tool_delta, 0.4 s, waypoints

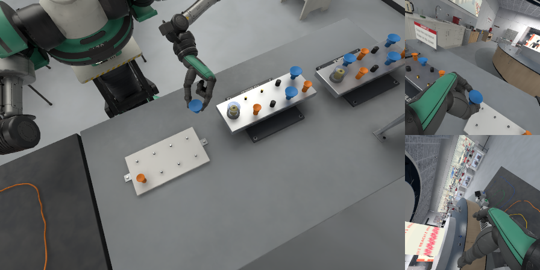R -655 172 95, 24 -10 -96, -91 32 -26, 96, tips 15 -12 123, 21 106 124, 4 106 125, -13 107 122, -28 104 102. L -57 512 346, -25 59 -77, -95 2 32, 10, tips 16 -30 124, 15 -66 125, 6 -44 64, -10 -43 57, -21 -41 52. Base. Camera 665, -7 90 44, 100 8 0

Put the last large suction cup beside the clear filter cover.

R500500500 L454428440502504499490t501493498i501506499m500500500r500500499l500500500 B500500500
